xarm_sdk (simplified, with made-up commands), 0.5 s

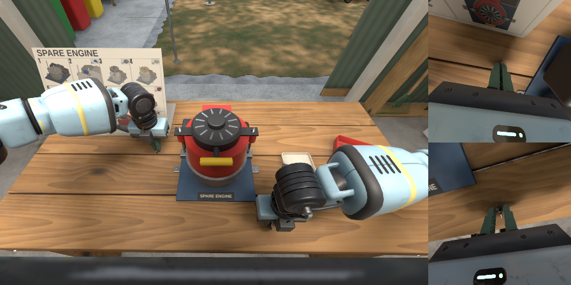R 321 -154 25, 0 -1 -100, -2 -100 1, 18. L 570 203 23, 0 -1 -100, -2 -100 1, 3. Base. Head 0 52. Camera 180 0 545, 62 0 -79, 0 -100 0
right.set_servo_cartesian([320.9, -153.5, 24.6, 179.7, 0.1, -0.9])
right.set_gripper_position(142)
left.set_servo_cartesian([570.4, 202.8, 23.5, 179.7, 0.0, -1.0])
left.set_gripper_position(24)
base.move(0.0, 0.0, 0.0)
head.move(0.1, 51.9)

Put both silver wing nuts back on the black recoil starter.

right.set_servo_cartesian([321.0, -153.6, 31.5, 179.7, 0.1, -0.9])
right.set_gripper_position(3)
left.set_servo_cartesian([570.4, 202.8, 29.5, 179.7, 0.1, -1.0])
left.set_gripper_position(0)
